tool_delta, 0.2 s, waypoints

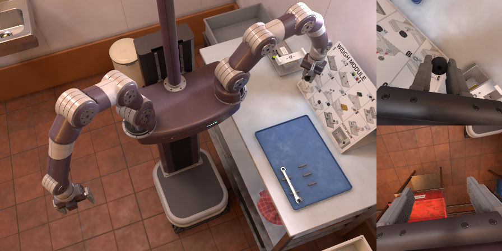R -453 1252 400, 0 100 0, 93 0 37, 94. L 501 1340 1016, -1 100 -1, -82 0 57, 28. Base. Camera 1496, -4 87 50, 100 4 0

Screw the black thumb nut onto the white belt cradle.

L462540486499500498472 B500500500
